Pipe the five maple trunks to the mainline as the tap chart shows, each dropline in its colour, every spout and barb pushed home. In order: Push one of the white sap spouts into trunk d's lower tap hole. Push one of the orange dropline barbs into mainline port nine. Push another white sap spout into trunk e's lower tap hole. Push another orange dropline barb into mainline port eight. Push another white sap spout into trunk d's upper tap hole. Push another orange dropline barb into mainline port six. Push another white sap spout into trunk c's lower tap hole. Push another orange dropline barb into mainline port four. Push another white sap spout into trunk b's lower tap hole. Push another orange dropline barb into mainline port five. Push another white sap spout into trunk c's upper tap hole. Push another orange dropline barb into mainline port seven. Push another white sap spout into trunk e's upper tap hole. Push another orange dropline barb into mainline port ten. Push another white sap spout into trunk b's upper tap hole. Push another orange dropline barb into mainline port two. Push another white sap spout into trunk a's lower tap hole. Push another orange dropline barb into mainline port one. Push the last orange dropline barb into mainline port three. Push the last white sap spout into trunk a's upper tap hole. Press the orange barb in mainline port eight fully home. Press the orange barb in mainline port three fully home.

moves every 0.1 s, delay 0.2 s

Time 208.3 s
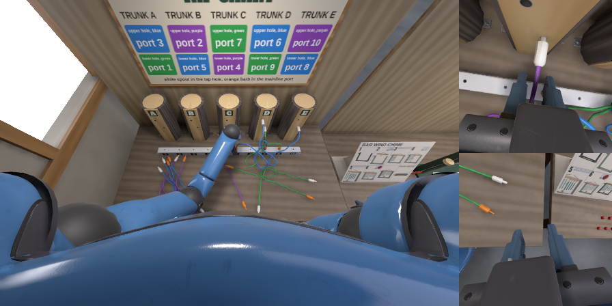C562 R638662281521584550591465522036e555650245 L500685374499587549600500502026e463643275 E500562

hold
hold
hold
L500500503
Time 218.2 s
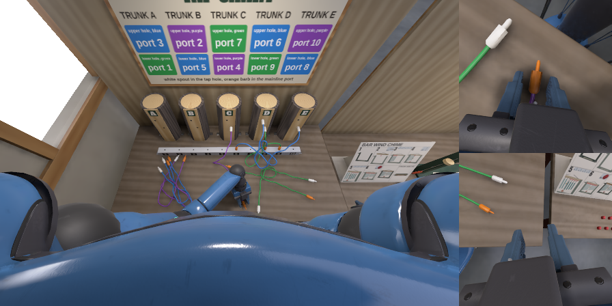C562 R638662281521584550591465522036e555650245 L520718286519587454408500461036e456649255 E500562

hold
hold
hold
hold
hold
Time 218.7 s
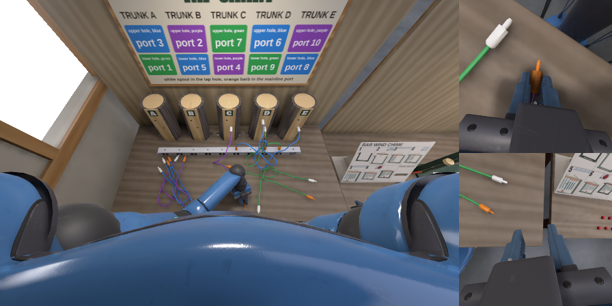C562 R638662281521584550591465522036e555650245 L520719286519587454408500461018e456649255 E500562

hold
L499490500
L499480500
L500472500502500500500
R499499499 L499468502505500502500
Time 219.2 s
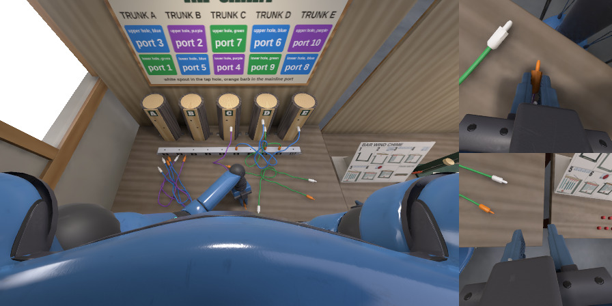C562 R638663280521584550591465522036e555650245 L519715286520587454408500461015e456649254 E500562

L493466512512500505500
L486468523519500507500
L479477534523500509500
L474488542525500510500
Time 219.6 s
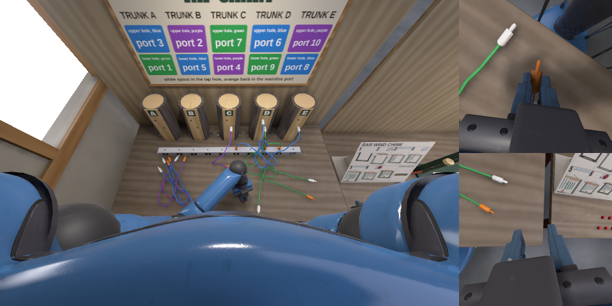C562 R638662280521584550591465522036e555650245 L517701290515593467408501460015e454650251 E500562

L472493546526501511500
L471495548526501511500
L470495548527500510500
L470494547527500510500
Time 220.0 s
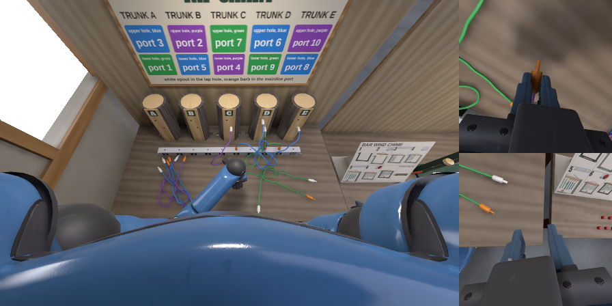C562 R638662280521584550591465522036e555650245 L506696308500600503408501461015e452650249 E500562

L470492548527501511500
L470492548527501511500
L471492547526500511500
L472492546526500511500
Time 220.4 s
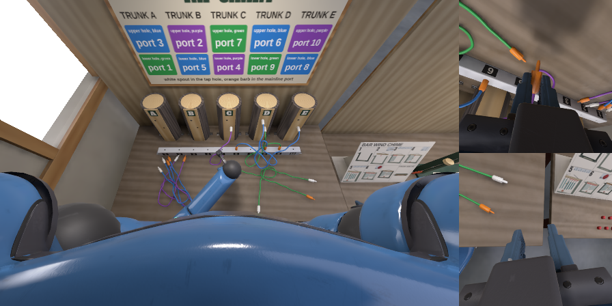C562 R638662280521584550591465522036e555650246 L492693328485590541407502462015e449650246 E500562

L473494544525501510500
L475498541524501509500
R500500500 L480506534519500508500
L487513526514500506500
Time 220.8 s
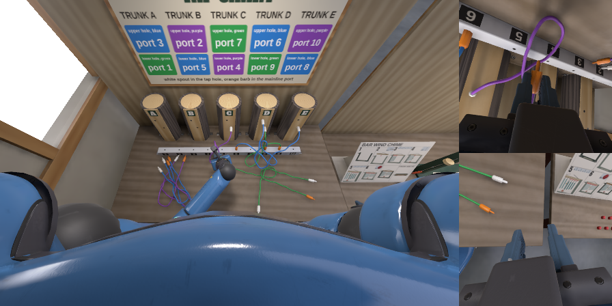C562 R638662280521584550591465522036e555650245 L480690348473566570407501463015e447650244 E500562

L492514518509501504500
L496512512505501502500
L498508506503500501500
hold
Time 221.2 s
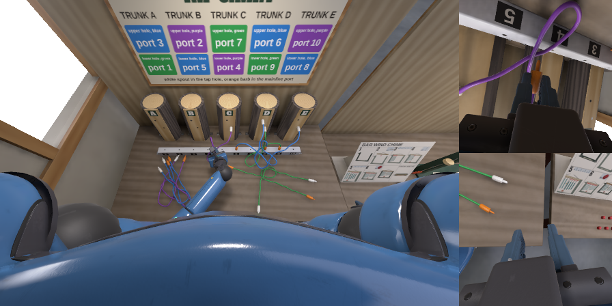C562 R638662280521584550591465522036e555650245 L474695358468550581407500463015e448650246 E500562

hold
hold
L493501505
L485502511
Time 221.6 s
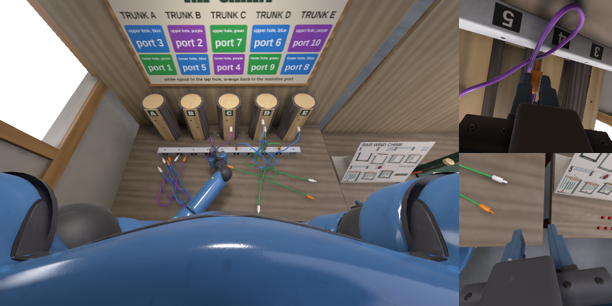C562 R638662280521584550591465522036e555650245 L474696359468548582407501463015e449650247 E500562

L480502515499501500500
L479503515
L484506511
L492509505
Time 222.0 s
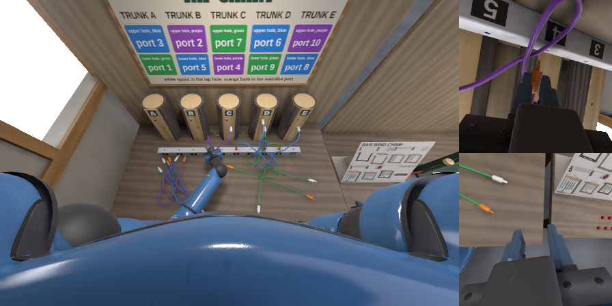C562 R638662280521584550591465522036e555650245 L467697364469549581407500464015e448650247 E500562

L497510502
L500509501
L500509500
L500508500
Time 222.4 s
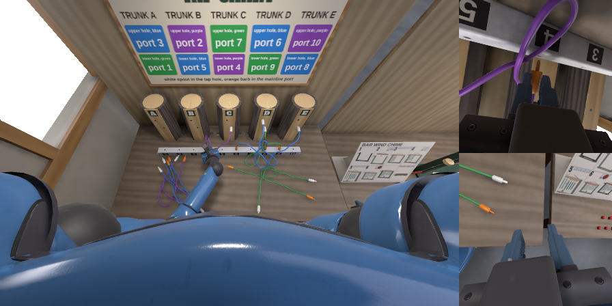C562 R638662280521584550591465522036e555650245 L464701366469549581407500464015e449650249 E500562

L500505500
hold
hold
L500505499
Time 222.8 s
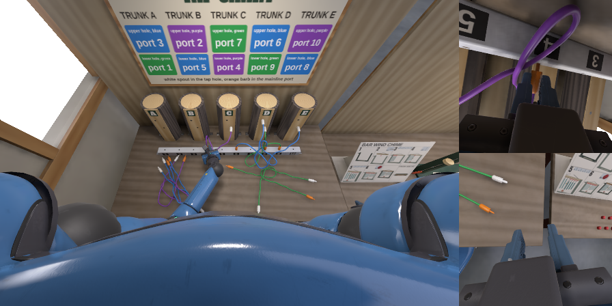C562 R638662280521584550591464522036e555650246 L464703366468548582407500464015e449650250 E500562

L500508499
L500510499
L500510499
L500511500
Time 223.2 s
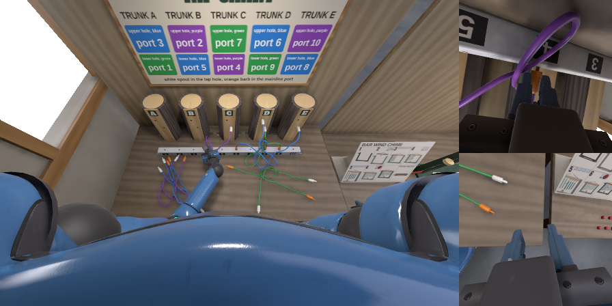C562 R638662280521584550591465522036e555650246 L464704366468548582407500464015e450650250 E500562

L499513500
L499513501
L499510501
hold
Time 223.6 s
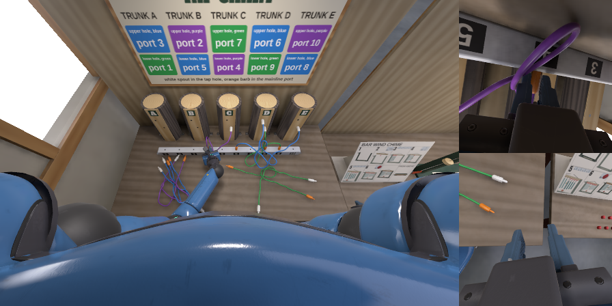C562 R638662281521584550591464522036e555651246 L464706367468547583407500464015e450650252 E500562

L499509501
L499507500
L500504500
L500501499
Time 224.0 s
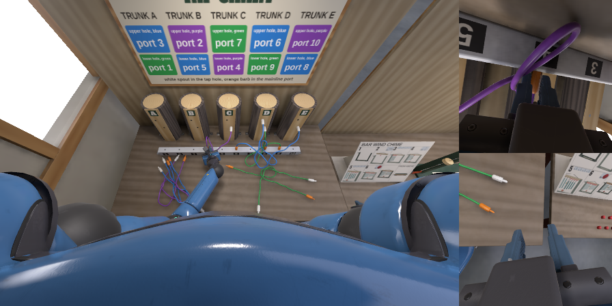C562 R638662281521584550591464522036e555651247 L464706367468547582407500464015e450650252 E500562

L500499499
L500498499
hold
hold
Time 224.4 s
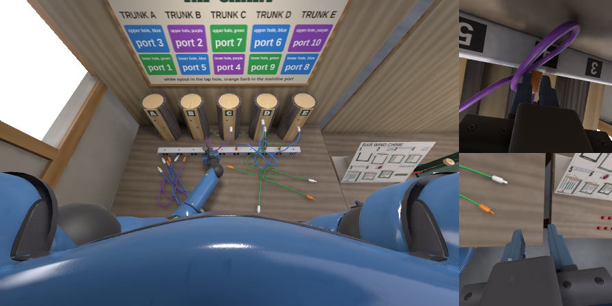C562 R638662280521584550591465522036e555650245 L464706366469549582407500464015e450650250 E500562

L500499499
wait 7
L500499499500500500516
hold
hold
hold
hold
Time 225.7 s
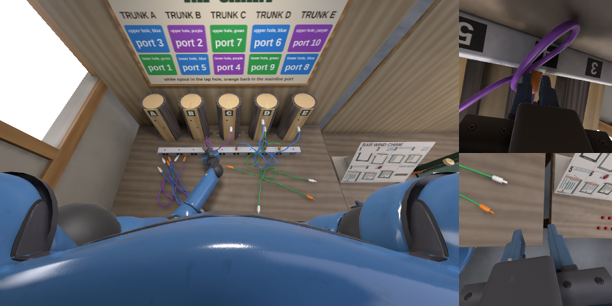C562 R638662280521584550591465522036e555650245 L464706366469549582407501464015e450650250 E500562

L500500500
L501500498500500500503
L504497489
L507494479500500500503
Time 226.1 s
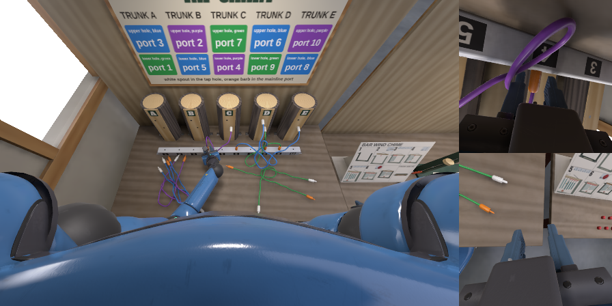C562 R638662280521584550591464522036e555650246 L464706366469549582407500464030e450650250 E500562

L510492471
L511488466500499499500
L509483460501498497500
L503482457501495493500
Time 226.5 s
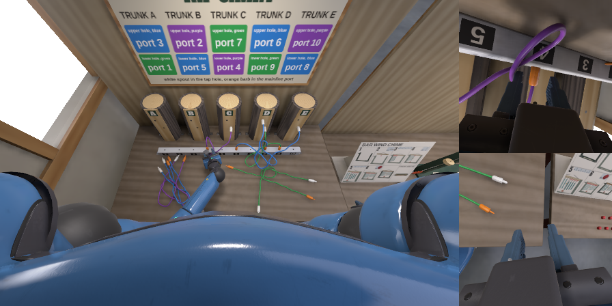C562 R638662280521584550591465522036e555650245 L467703358469549581407500464036e447650244 E500562

L490488461502490486500
L478496468503486480500
L472501473504484478500
L472502476504483479500
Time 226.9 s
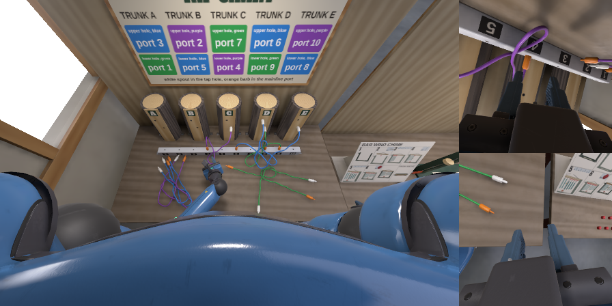C562 R638662280521584550591465522036e555650246 L468697340468551580411512457036e438649233 E500562

L474501476504483479500
L475499475504483479500
L476498475504482479500
L477498475504482479500
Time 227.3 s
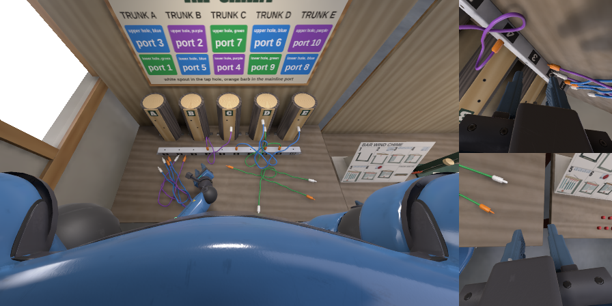C562 R638662280521584550591465522036e555650245 L457697329467557575433542439036e430646221 E500562

L479497476504482480500
L481497478504481481500
L483497480505480481500
L484498483505480481500
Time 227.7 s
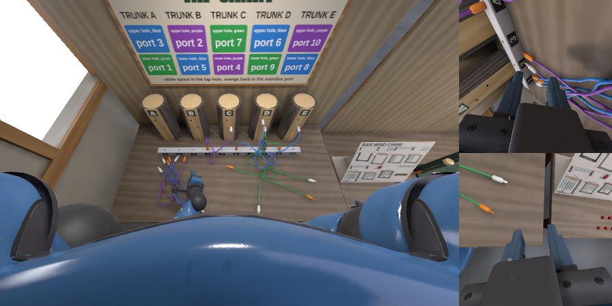C562 R638662280521584550591465522036e555650246 L447696317466563570469563429036e426641210 E500562

L486498486504480482500
L487499488504480483500
L488500491504480483500
L489500494504479483500
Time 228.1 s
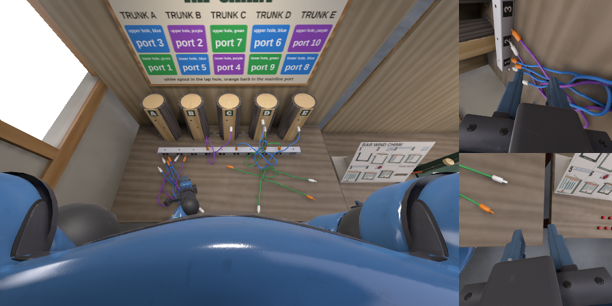C562 R638662280521584550591464522036e555650246 L440695309465568564511571430036e426638202 E500562

L490502496504478484500
L490503500504478485500
L490503504505478485500
L489503506505478485500
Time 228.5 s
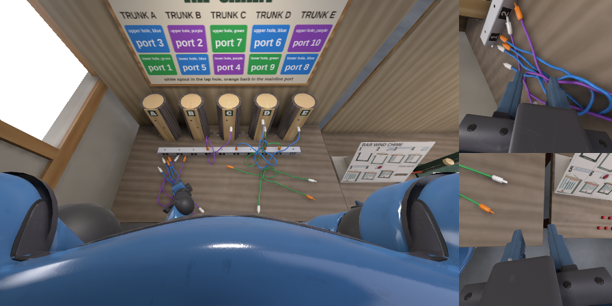C562 R638662280521584550591464522036e555650246 L435696306463573557549568445036e431637198 E500562

L488504509504478486500
L487505513504477486500
L485505517505477486500
L482505520505477486500
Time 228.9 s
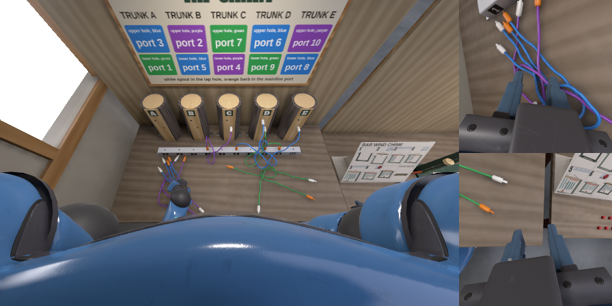C562 R638662280521584550591464522036e555650246 L430697309462578550578556472036e440640201 E500562

L480504522505476487500
L477503523506476487500
L474501523507477487500
L471499523507476487500
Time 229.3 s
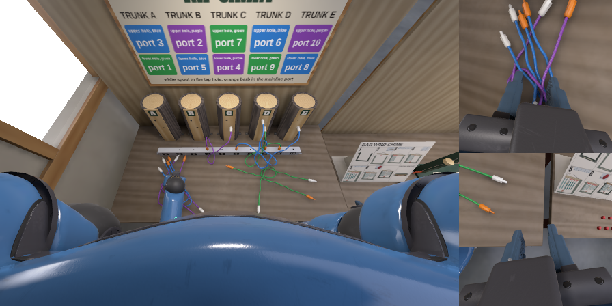C562 R638662280521584550591465522036e555650246 L422699317462582543592539507036e448645212 E500562

L467497522507476487500
L465498520508477487500
L466502515507479489500
L470505509505482492500
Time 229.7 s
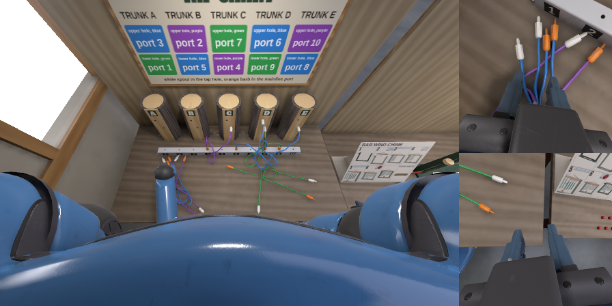C562 R638662280521584550591465522036e555650245 L409699327464585539588517544036e451649227 E500562

L479508503503488495500
L488508500502493497500
L495505499
hold
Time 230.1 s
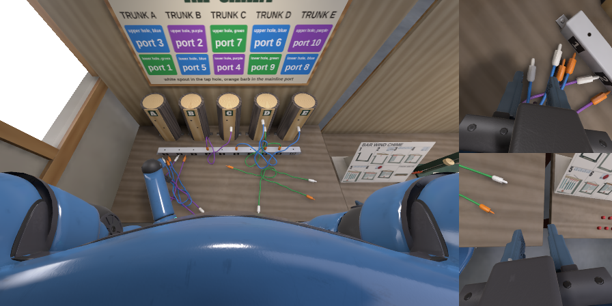C562 R638662280521584550591465522036e555650245 L396702331466586537574501567036e450650237 E500562

hold
hold
hold
hold
hold
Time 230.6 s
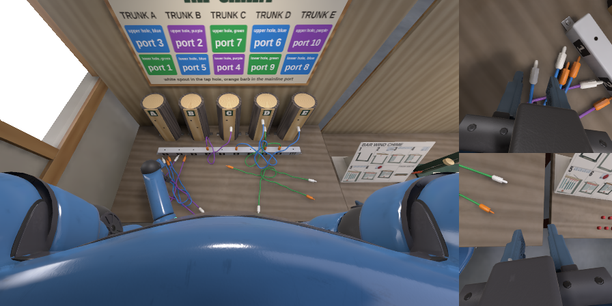C562 R638662280521584550591465522036e555650245 L395703331466587537573500569036e449650238 E500562

L500499500
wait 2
L500501501500500500497
L499508502499500499497
L498515504
L497521505499500499500
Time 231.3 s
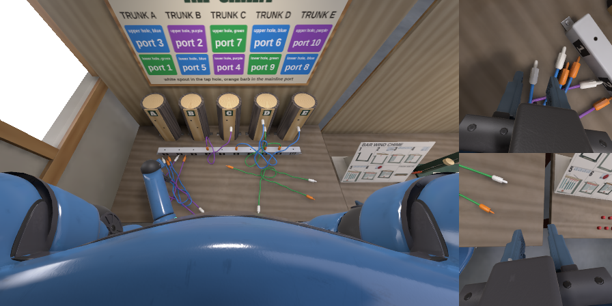C562 R638662280521584550591465522036e555650245 L395703332466587537573500569036e449650238 E500562

L497523504499500499500
L498521502
L500517501
L501513500
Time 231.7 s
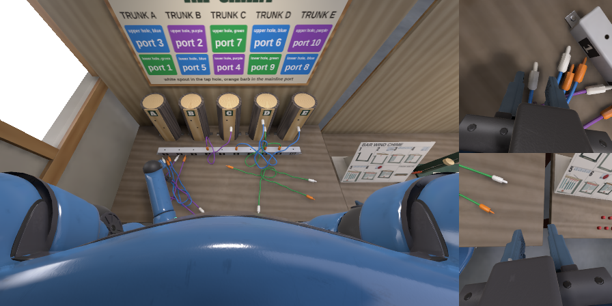C562 R638662280521584550591465522036e555650245 L393712333467588535573500569033e447650241 E500562

L500510499
L500505499
L500501500
hold
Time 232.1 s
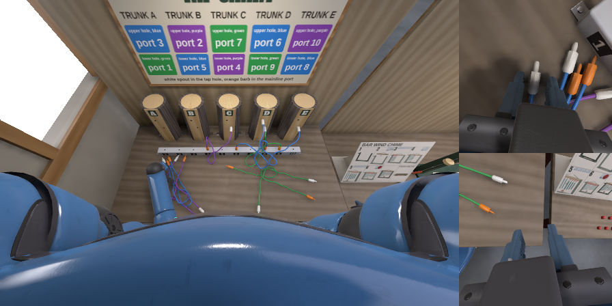C562 R638662280521584550591465522036e555650245 L393718334467588535573500569033e447650243 E500562

L500500500499500500467
hold
hold
hold
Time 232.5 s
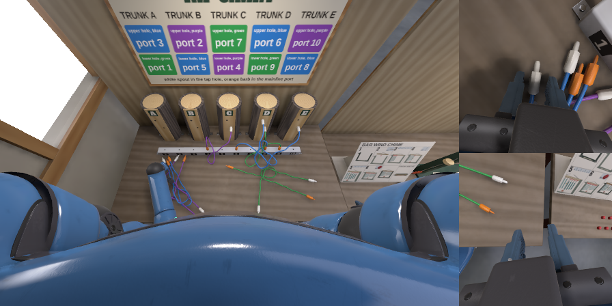C562 R638662280521584550591465522036e555650245 L393718334467588534573500569033e447650243 E500562

hold
L499500500
hold
hold
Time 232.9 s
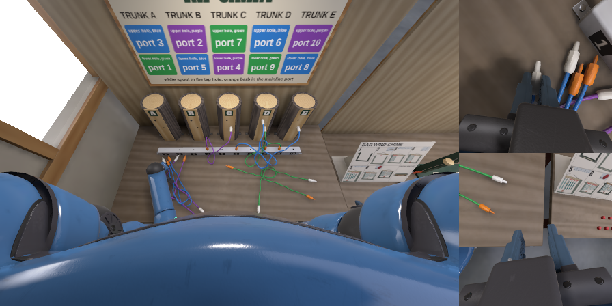C562 R638662280521584550591465522036e555650245 L393718334467588534573500569015e447650243 E500562

hold
L500490500
L501479500501500499500
L504473500502504495500
L507471500503508491500
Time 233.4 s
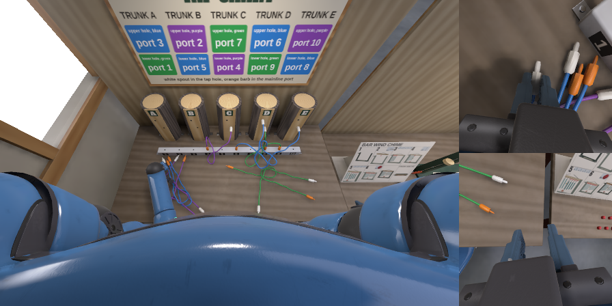C562 R638662280521584550591465522036e555650245 L393717334467588534573500569015e447650243 E500562

L511469500505512487500
L514467500508515484500
L515465500510517483500
L516463500511517484500
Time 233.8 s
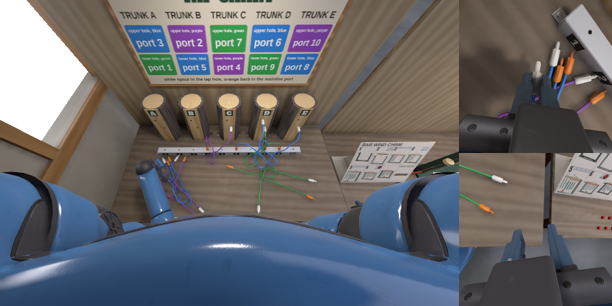C562 R638662280521584550591465522036e555650245 L396704334482589542579487560015e448650241 E500562

L517460499512518486500
L518458496513519487500
L519456493513519490500
L520454491514519493500
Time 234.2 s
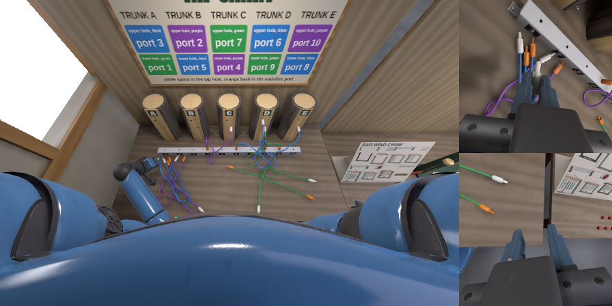C562 R638662280521584550591464522036e555650245 L403688333515581557585461534015e448650241 E500562

L521452488516519495500
L522451486517518497500
L522450485517517499500
L521450486517516499500
